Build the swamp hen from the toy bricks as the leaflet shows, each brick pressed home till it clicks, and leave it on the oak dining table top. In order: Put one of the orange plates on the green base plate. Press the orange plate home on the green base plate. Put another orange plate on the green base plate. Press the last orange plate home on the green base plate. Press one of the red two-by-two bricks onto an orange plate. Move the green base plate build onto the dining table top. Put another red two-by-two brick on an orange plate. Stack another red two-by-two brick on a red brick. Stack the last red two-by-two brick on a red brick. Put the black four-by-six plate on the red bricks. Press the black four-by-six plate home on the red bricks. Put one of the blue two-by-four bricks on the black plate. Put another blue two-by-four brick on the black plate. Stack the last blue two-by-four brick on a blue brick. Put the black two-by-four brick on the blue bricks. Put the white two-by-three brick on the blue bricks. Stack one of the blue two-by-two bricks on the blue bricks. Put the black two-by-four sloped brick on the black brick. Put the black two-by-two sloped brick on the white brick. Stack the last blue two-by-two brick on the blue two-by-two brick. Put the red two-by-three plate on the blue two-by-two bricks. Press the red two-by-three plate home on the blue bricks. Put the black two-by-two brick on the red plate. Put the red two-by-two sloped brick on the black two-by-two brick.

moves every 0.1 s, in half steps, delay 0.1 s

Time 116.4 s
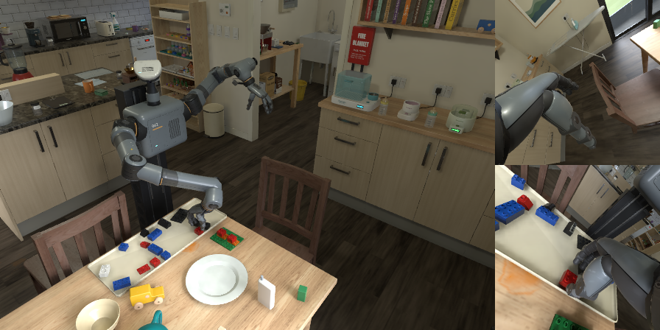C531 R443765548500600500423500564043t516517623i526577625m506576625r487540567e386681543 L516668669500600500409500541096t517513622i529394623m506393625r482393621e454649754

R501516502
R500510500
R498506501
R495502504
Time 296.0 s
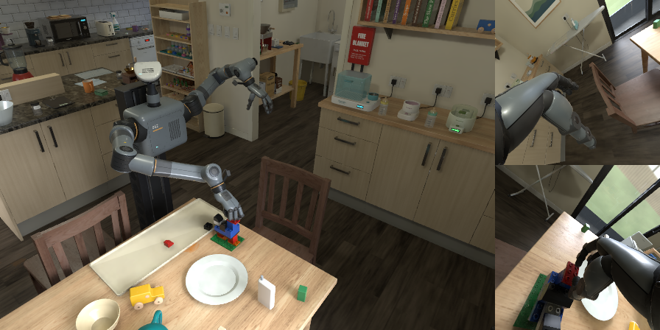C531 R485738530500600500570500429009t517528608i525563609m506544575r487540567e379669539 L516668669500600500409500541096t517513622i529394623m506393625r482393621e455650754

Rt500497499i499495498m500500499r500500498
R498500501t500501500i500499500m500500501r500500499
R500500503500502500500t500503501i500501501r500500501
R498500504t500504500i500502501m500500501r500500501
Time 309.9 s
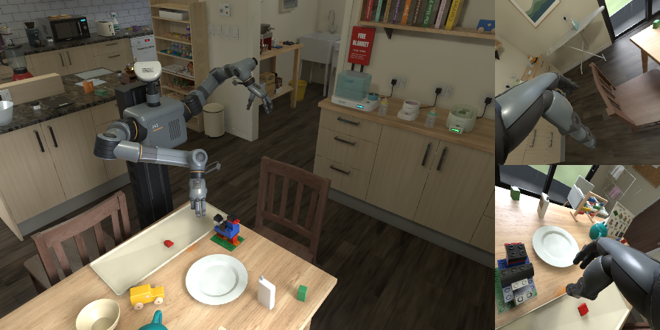C531 R451727529500600500508500400044t517517624i526576625m506577624r487540566e361654538 L516668669500600500409500541096t517513622i529394623m506393625r482393621e455650754

R414564493500448500500
R420572494502452499500
R424576493502454499500
R426576492500454500500
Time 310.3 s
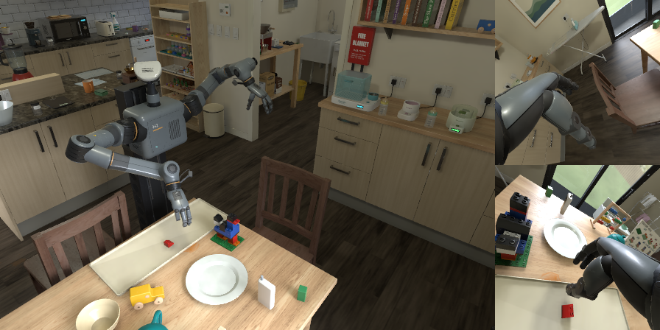C531 R432740528500600500547500412044t517517624i526576625m506577624r487540567e335658540 L516668669500600500409500541096t517513622i529394623m506393625r482393621e455650754

R428572492500456500500
R435566494502460499500
R449552495502470499500
R465536495500480500500
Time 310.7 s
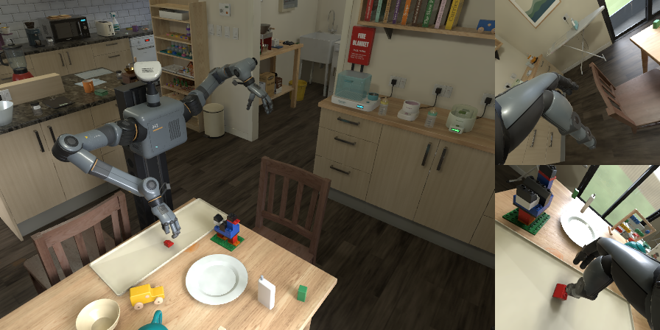C531 R416755527500600500573500432044t517517624i526576625m506577624r487540567e321659545 L516668669500600500409500541096t517513622i529394623m506393625r482393621e455650754

R483520498500488500500
R494508499
hold
hold
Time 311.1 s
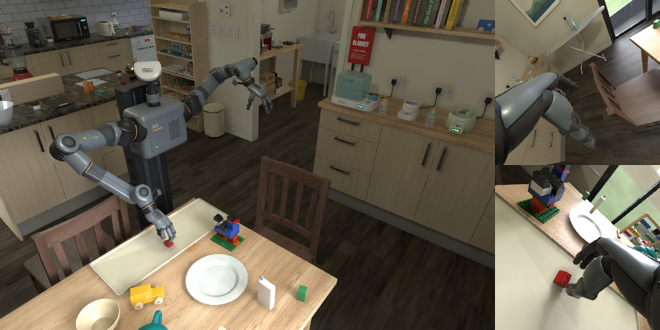C531 R411761526500600500580500440044t517517624i526576625m506577624r487540567e318660547 L516668669500600500409500541096t517513622i529394623m506393625r482393621e455650754

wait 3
R503498500
hold
hold
R501518507
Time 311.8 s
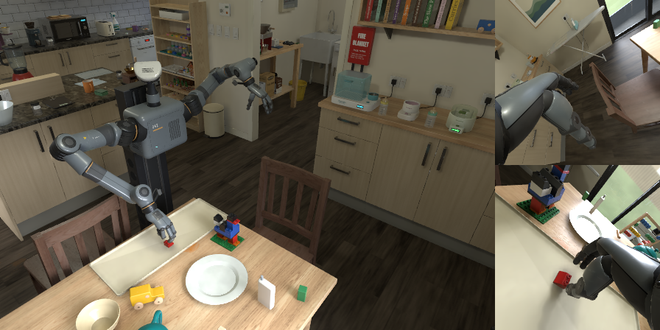C531 R412760526500600500580500440044t517517624i526576625m506577624r487540567e318660547 L516668669500600500409500541096t517513622i529394623m506393625r482393621e455650754

R502536514
R500540510e520514486
R501534502
R502526499
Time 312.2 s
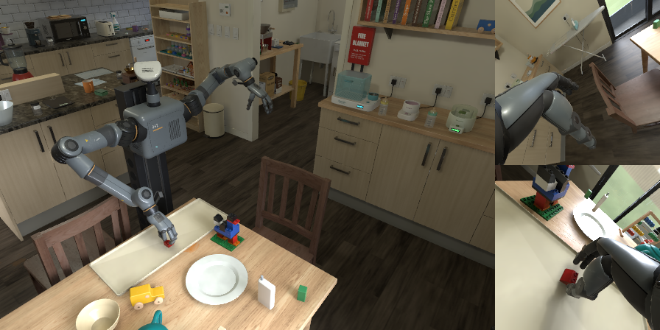C531 R412766528500600500580500440044t517517624i526576625m506577624r487540567e321662544 L516668669500600500409500541096t517513622i529394623m506393625r482393621e455650754

R498522501t500503500i500497500m500498500
R500516500t500505500i499494500m500495500
R500510500t500505500
R500504500t500505500i499494500m500495500
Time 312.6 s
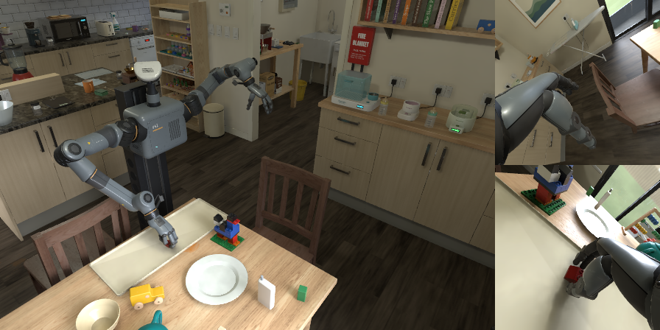C531 R412771528500600500580500440040t517519624i526574625m506575624r487540567e324665543 L516668669500600500409500541096t517513622i529394623m506393625r482393621e455650754

R500502500t500504500i499494500m500496500
Rt500504500i499494500m500496500
Rt500501500i500496500m500496500
Rt500500499i500499499m500496500
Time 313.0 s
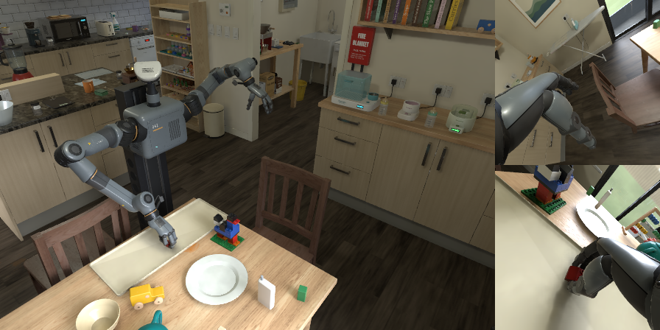C531 R412772528500600500580500440030t516522624i525568625m506570624r487540567e324665543 L516668669500600500409500541096t517513622i529394623m506393625r482393621e455650754

Rt500502499i500497499m500501500
R500498500t502517496i499490497m500495498r500500499
R500492500t503532490i499484495m500488495r500500497
R500480500t505541484i498479492m500482492
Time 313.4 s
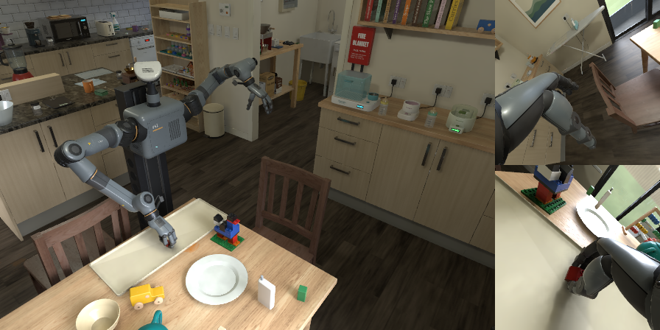C531 R412772528500600500580500440027t516523623i525566625m506568624r487540566e324665543 L516668669500600500409500541096t517513622i529394623m506393625r482393621e455650754

R500472500t505539484i498478492r500500497
R498464501t506538485r500500497
R498462501r500500497
R500474500r500500497
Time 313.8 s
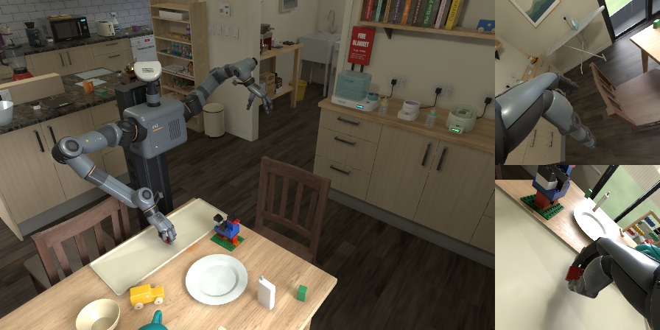C531 R412765528500600500580500440026t515525623i525566625m506568624r487540562e321662544 L516668669500600500409500541096t517513622i529394623m506393625r482393621e455650754

hold
Rr500501497
hold
hold
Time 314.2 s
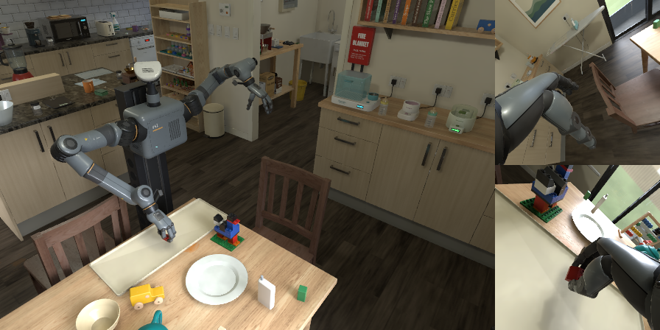C531 R412763528500600500580500440026t515525623i525566625m506567624r487541559e320661546 L516668669500600500409500541096t517513622i529394623m506393625r482393621e455650754

Rt507538484r500501498
hold
R497500500
hold
hold
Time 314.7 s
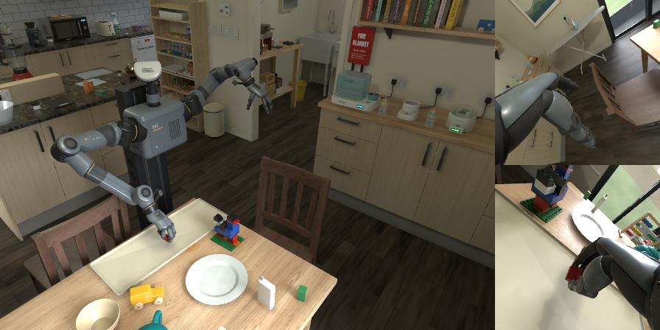C531 R412763528500600500580500440025t516525623i525566625m506567624r487542557e320661546 L516668669500600500409500541096t517513622i529394623m506393625r482393621e455650754

hold
R511488501500508500500
R525476502500516500500
R542458504500524500500
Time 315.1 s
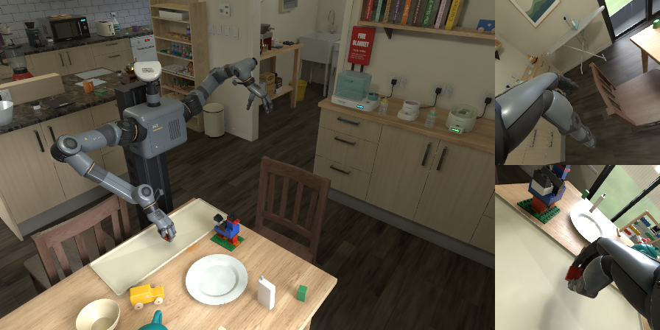C531 R414761528500600500576500435025t516525623i525566625m506567624r486542557e321661545 L516668669500600500409500541096t517513622i529394623m506393625r482393621e455650754

R554444502500534500500
R563434505500540500500e555488478
R566430505500542500500
R569428505500544500500
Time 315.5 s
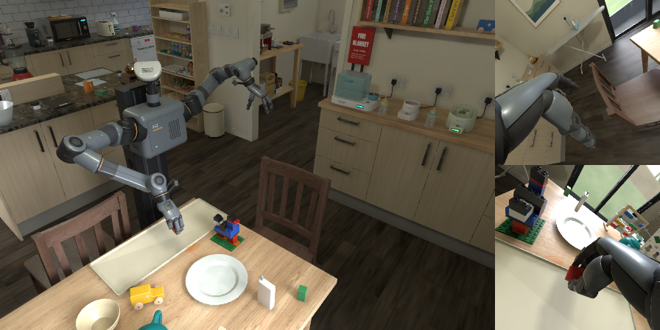C531 R425749529501600500558500419025t516525623i525566625m506567624r487542557e328659542 L516668669500600500409500541096t517513622i529394623m506393625r482393621e455650754

R570430507500546500500
R575432506500548500500
R579438505498550501500
R586450504498554501500e624488499
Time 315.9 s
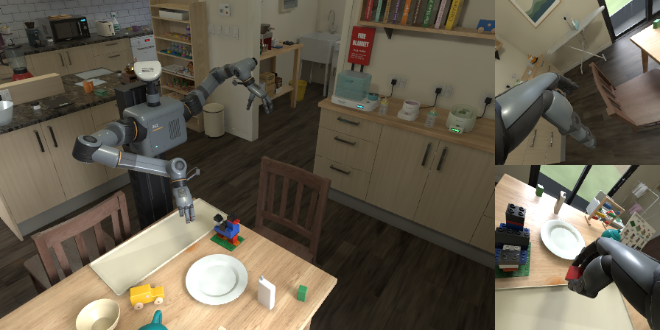C531 R441734530501600500526500404025t516525623i525566625m506567624r487542557e345657538 L516668669500600500409500541096t517513622i529394623m506393625r482393621e455649754

R592460504500556500500e634492511
R598472505500560500500e640500524
R599486506498562501500
R599496506498562501500
